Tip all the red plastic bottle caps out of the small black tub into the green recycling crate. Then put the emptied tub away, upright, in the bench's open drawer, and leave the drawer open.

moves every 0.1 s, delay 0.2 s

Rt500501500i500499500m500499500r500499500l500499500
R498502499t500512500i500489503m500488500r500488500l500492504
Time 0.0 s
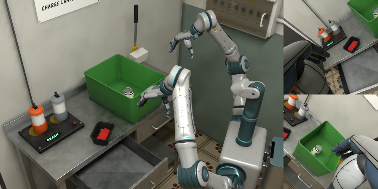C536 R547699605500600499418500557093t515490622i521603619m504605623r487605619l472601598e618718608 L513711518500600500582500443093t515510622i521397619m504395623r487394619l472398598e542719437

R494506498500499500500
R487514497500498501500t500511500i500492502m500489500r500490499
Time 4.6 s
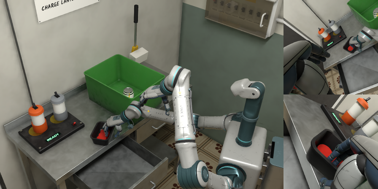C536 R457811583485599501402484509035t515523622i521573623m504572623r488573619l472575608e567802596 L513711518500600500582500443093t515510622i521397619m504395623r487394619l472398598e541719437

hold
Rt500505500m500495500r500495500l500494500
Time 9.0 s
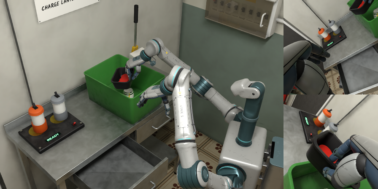C536 R489746630493600506400493497000t518544621i523559622m504554623r488553619l473553607e581755617 L513711518500600500582500443093t515510622i521397619m504395623r487394619l472398598e541719437

R532502545502496497500
R530504540503496497500
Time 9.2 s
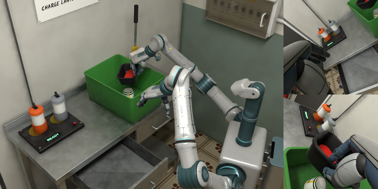C536 R497746640495600508400496494000t518544621i523559622m504554623r488553619l473553607e586753620 L513711518500600500582500443093t515510622i521397619m504395623r487394619l472398598e541720437

R528504535503496496500
R523504526502496496500
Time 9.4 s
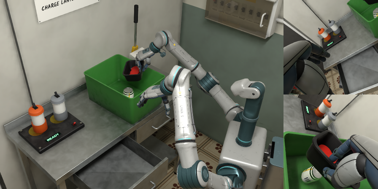C536 R503747650497600509400498491000t517544621i523558622m504554623r488553619l473553607e590752622 L513711518500600500582500443093t515510622i521397619m504395623r487394619l472398598e541719437

R516502517502497498500i497483493m502483490
R509501509502498499500
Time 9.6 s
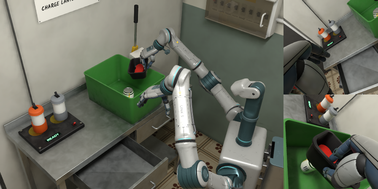C536 R509748656500599511401501488000t517544621i523558622m504554623r488553619l473553607e591751622 L513711518500600500582500443093t515510622i521397619m504395623r487394619l472398598e542719437

R503499503501499499500
hold
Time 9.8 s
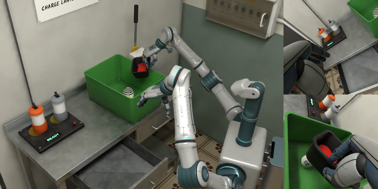C536 R511748658500599512401502486000t517544621i523558622m503553623r488553619l473553607e593751623 L513711518500600500582500443093t515510622i521397619m504395623r487394619l472398598e542719437

Rt496526484
hold
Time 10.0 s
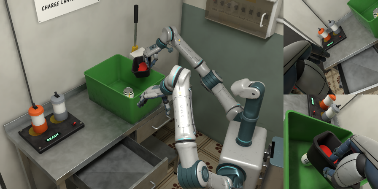C536 R511748658501599512401502486000t517544621i522558622m503553623r488553619l473553607e592750622 L513711518500600500582500443093t515510622i521397619m504395623r487394619l472398598e542719437

R500500500501500499500m502482489
R500500499503500499500
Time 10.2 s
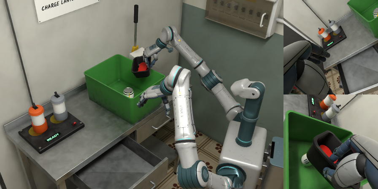C536 R511748658501599512401502486000t517544621i522558622m503553623r488553619l473553607e592750622 L513711518500600500582500443093t515510622i521397619m504395623r487394619l472398598e542719437

R499499498505499497500
R499499497508498494500m501483490
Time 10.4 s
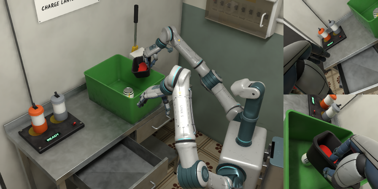C536 R511748658502599514401504486000t517544621i522558622m504553623r488553619l473553607e592750622 L513711518500600500582500443093t515510622i521397619m504395623r487394619l472398598e542719437

R498499495512498492500
R498499494515497491500
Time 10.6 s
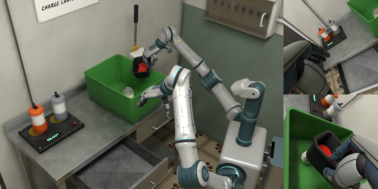C536 R511748658506598520401509485000t517544621i522558622m505553623r488553619l473553607e591749621 L513711518500600500582500443093t515510622i521397619m504395623r487394619l472398598e542719437

R498499494516497490500
R499498495516497490500t496526485m502482489
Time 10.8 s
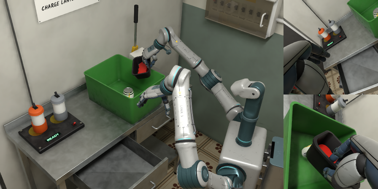C536 R511748657512594531403517485000t517544621i522558622m503553623r488553619l473553607e591748620 L513711518500600500582500443093t515510622i521397619m504395623r487394619l472398598e542719437

R499498495516497490500
R498499495515497490500
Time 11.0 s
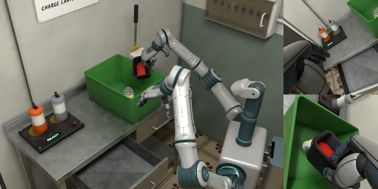C536 R511747657518589543405526485000t517544621i522558622m503553623r488553619l473553607e590746619 L513711518500600500582500443093t515510622i521397619m504395623r487394619l472398598e542719437

R498500494515497490500
R499500494516497489500
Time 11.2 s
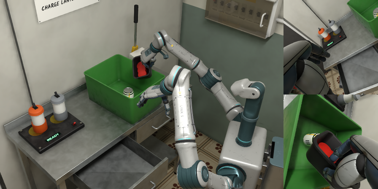C536 R511747656523582553407535487000t517544621i522558622m504553623r488553619l473553607e589745619 L513711518500600500582500443093t515510622i521397619m504395623r487394619l472398598e542719437

R499500495516497489500
R499500495516497490500
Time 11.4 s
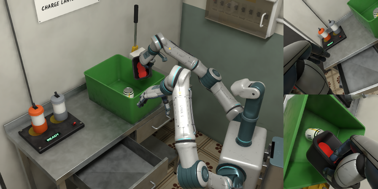C536 R511747655528572563411544490000t517544621i522558622m504553623r488553619l473553607e589744618 L513711518500600500582500443093t515510622i521397619m504395623r487394619l472398598e542719437

R499500495515497490500t495526486
R499500495515497490500
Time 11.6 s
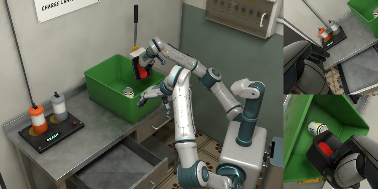C536 R511746655532562572415552494000t517544621i522558622m504553623r488553619l473553607e589743617 L513711518500600500582500443093t515510622i521397619m504395623r487394619l472398598e542719437

R499501495516497490500
R499501495516497490500
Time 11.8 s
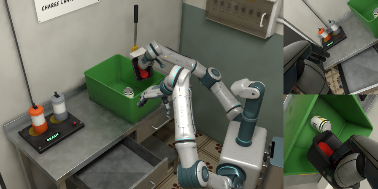C536 R510746654535551579419559498000t517543621i522558622m504553623r488553619l473553607e588742617 L513711518500600500582500443093t515510622i521397619m504395623r487394619l472398598e542719437

R499500496515497490500
R500500496515497490500
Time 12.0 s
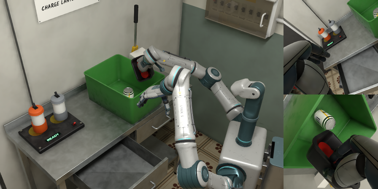C536 R510746653536538585424565504000t517543621i522558622m504553623r488553619l473553607e588742616 L513711518500600500582500443093t515510622i521397619m504395623r487394619l472398598e542719437

R500501496516497489500
R500501496516497490500
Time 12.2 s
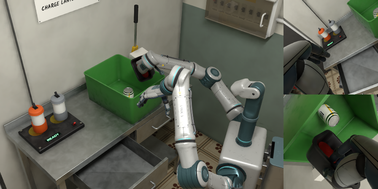C536 R510745653537525590429569510000t517543621i522558622m504553623r488553619l473553607e588741616 L513711518500600500582500443093t515510622i521397619m504395623r487394619l472398598e542719437

R499501496516497490500t494526485m502481488
R500501496516497490500
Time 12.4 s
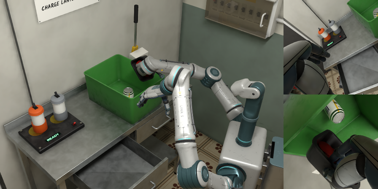C536 R510745652536511593434573517000t517543621i522558622m504553623r488553619l473553607e588740616 L513711518500600500582500443093t515510622i521397619m504395623r487394619l472398598e542719437

R500501496516497490500
R500501497515497490500
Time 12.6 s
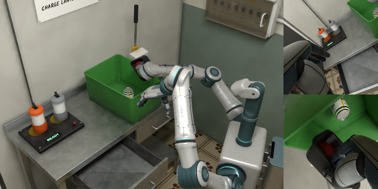C536 R510745651534496594439575525000t516543621i522558622m504553623r488553619l473553607e589740615 L513711518500600500582500443093t515510622i521397619m504395623r487394619l472398598e542719437

R500501497515497490500
R501501498515497490500e501500501
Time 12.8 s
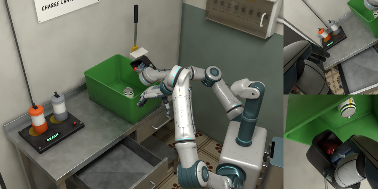C536 R510745651531483593445577533000t516543621i522558622m503553623r488553619l473553607e589739615 L513711518500600500582500443093t515510622i521397619m504395623r487394619l472398598e542719437

R501501498515497490500
R500501498513498491500
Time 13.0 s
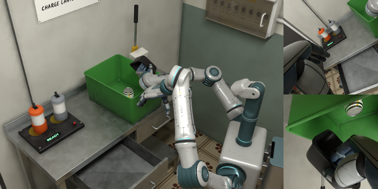C536 R510744650527470591450576540000t516543621i522558622m503553623r488553619l473553607e589739615 L513711518500600500582500443093t515510622i521397619m504395623r487394619l472398598e542719437

R500500498510498494500
R500500499507499496500
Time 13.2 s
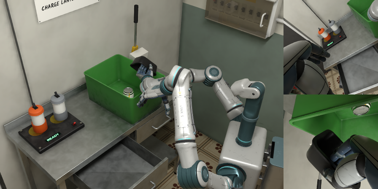C536 R510744650523459588454575547000t516543621i522558622m503553623r488553619l473553607e589738615 L513711518500600500582500443093t515510622i521397619m504395623r487394619l472398598e541719437

R501500500504500498500
hold
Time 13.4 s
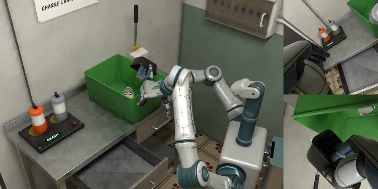C536 R510744649521453586456574551000t516543621i522558622m503553623r488553619l473553607e590738615 L513711518500600500582500443093t515510622i521397619m504395623r487394619l472398598e541719437

hold
R500497497498500500500
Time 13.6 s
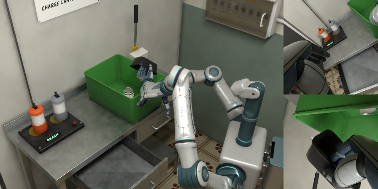C536 R510744649520452585457573552000t516543621i522558622m503553623r488553619l473553607e590738615 L513711518500600500582500443093t515510622i521397619m504395623r487394619l472398598e541719437

R499493492496499501500
R498487484492499502500
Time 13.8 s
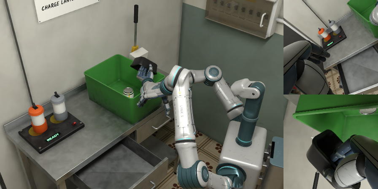C536 R510743649520453586457574551000t516543621i522558622m503553623r488553619l473553607e590738615 L513711518500600500582500443093t515510622i521397619m504395623r487394619l472398598e541719437

R497483478488500502500
R496481472484499503500
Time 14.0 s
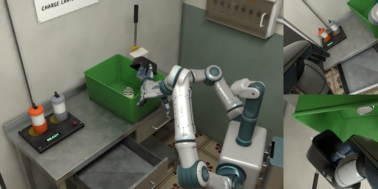C536 R510741646520458588455576547000t516543621i522558622m503553623r488553619l473553607e589736614 L513711518500600500582500443093t515510622i521397619m504395623r487394619l472398598e542719437

R496481469482499504500
R495485468482499504500
